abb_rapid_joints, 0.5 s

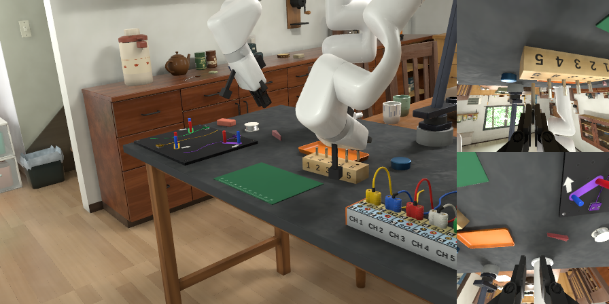R joints 40 2 -39 124 4 80 4, 404 -306 166, -44 4 -90, -8 -100 -1, 20. L joints 33 37 -17 99 43 99 23, 397 60 102, -78 -36 -52, 41 -91 1, 4. Camera 1207 841 454, -48 -82 -31, -85 53 -8
T_ROB_R: MoveAbsJ [40.3,2.1,-38.9,124.4,4.5,79.8,3.9], vmax, fine, tool0;
T_ROB_R: g_MoveTo 20.0;
T_ROB_L: MoveAbsJ [32.8,37.2,-17.3,98.7,43.0,99.3,23.4], vmax, fine, tool0;
T_ROB_L: g_MoveTo 4.5;

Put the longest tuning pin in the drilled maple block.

T_ROB_L: MoveAbsJ [33.6,36.1,-17.7,99.5,42.4,98.2,24.5], vmax, fine, tool0;
T_ROB_L: g_MoveTo 0.0;
